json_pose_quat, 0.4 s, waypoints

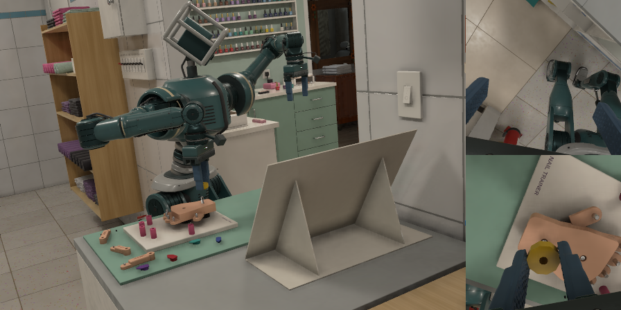R 348 -385 123, 1 -1 -100, 21 -98 1, 31. L 307 281 278, 0 0 -100, 0 -100 0, 110. Base. Camera 1290 -1471 529, -59 78 -22, 81 58 -11
{"right": {"position": [0.348, -0.385, 0.123], "rotation": [0.003, 0.994, 0.105, 0.003], "gripper": 0.031}, "left": {"position": [0.307, 0.281, 0.278], "rotation": [0.000, 1.000, 0.000, 0.000], "gripper": 0.110}, "base": [0.000, 0.000, 0.000]}

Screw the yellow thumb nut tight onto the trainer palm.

{"right": {"position": [0.341, -0.386, 0.110], "rotation": [0.003, 0.995, 0.100, 0.000], "gripper": 0.000}}
